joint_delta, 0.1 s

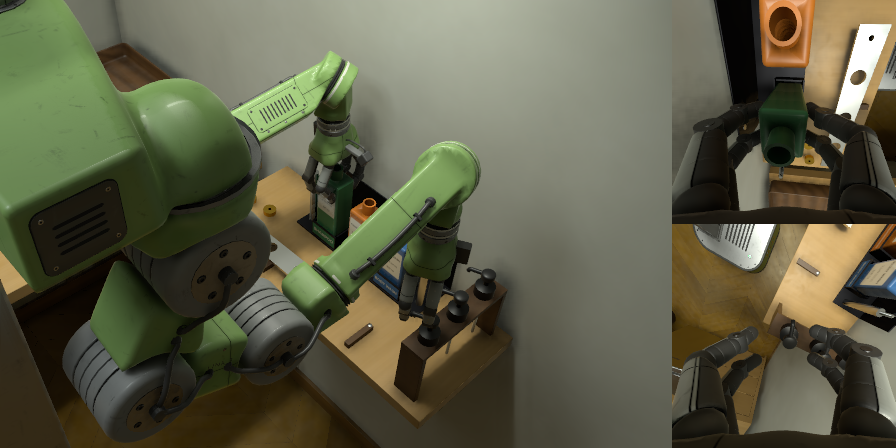R joints 4 -31 88 57 118 150 85, 450 -221 229, 0 0 -100, 87 50 0, 56, tips 18 -36 146, 18 36 146, -18 36 146, -18 -36 146. L joints -9 12 43 47 139 119 148, 597 119 140, 9 -1 -100, -100 0 -9, 40, tips 18 29 146, 18 -27 145, -18 -27 145, -18 29 145. Torso joints 830. Base. Camera -161 -617 1089, 51 49 -71, 73 -69 5

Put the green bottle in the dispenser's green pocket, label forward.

R500501499499500500500500t500500500i500500500m500500500r500500500 L500507479498513478514485t500478493i500531488m500531488r500469489 B500500500
